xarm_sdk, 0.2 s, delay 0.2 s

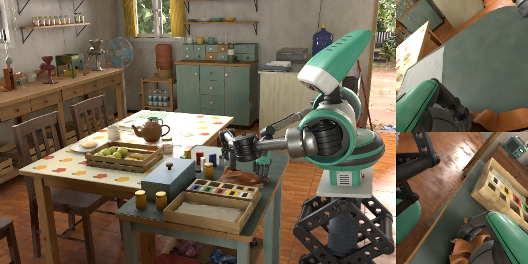R 338 -164 815, 1 0 -100, -5 100 0, 39, tips 15 19 124, 24 73 125, 6 73 125, -10 40 67, -21 39 60. L 508 -201 837, -1 0 -100, -24 97 0, 0, tips 15 -40 124, 24 -47 125, 6 -49 126, -10 -43 56, -22 -42 51. Base. Camera -79 1595 1594, 38 -88 -29, -92 -39 -2
right.set_servo_cartesian([337.9, -163.9, 815.1, 179.8, 0.7, -177.2])
right.set_gripper_position(345)
right.move_thumb(15.0, 19.2, 124.5)
right.move_index(23.6, 73.1, 125.2)
right.move_middle(6.3, 73.3, 124.9)
right.move_ring(-9.9, 40.2, 66.5)
right.move_little(-21.5, 39.2, 60.1)
left.set_servo_cartesian([507.7, -200.6, 837.2, -179.9, -0.5, -166.3])
left.set_gripper_position(0)
left.move_thumb(15.4, -39.8, 124.4)
left.move_index(23.8, -47.0, 124.6)
left.move_middle(6.3, -48.7, 126.1)
left.move_ring(-10.3, -43.0, 56.0)
left.move_little(-21.9, -41.7, 50.7)
base.move(0.0, 0.0, 0.0)

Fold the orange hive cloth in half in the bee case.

right.set_servo_cartesian([337.7, -169.9, 810.4, 180.3, 0.6, -177.2])
right.set_gripper_position(468)
right.move_thumb(15.0, 12.3, 124.3)
right.move_index(23.6, 83.5, 125.2)
right.move_middle(6.3, 84.2, 125.6)
right.move_ring(-10.7, 40.2, 66.0)
right.move_little(-21.0, 39.4, 59.5)
left.set_servo_cartesian([508.1, -200.8, 837.0, -179.9, -0.5, -166.3])
left.move_thumb(20.4, -76.3, 104.7)
left.move_index(18.1, -30.8, 116.6)
left.move_middle(3.2, -29.7, 113.6)
left.move_ring(-10.6, -42.5, 55.8)
left.move_little(-21.5, -41.7, 50.6)
base.move(0.1, -0.1, 0.0)
